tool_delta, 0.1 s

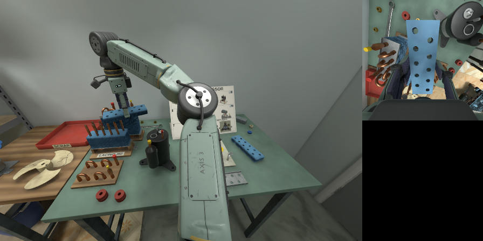R -244 247 472, 0 100 3, 46 3 -89, 55. Base. Head 17 33. Camera 492, 0 54 84, 100 0 0

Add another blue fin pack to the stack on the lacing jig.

R450474508499500515494 B500500500 E499500
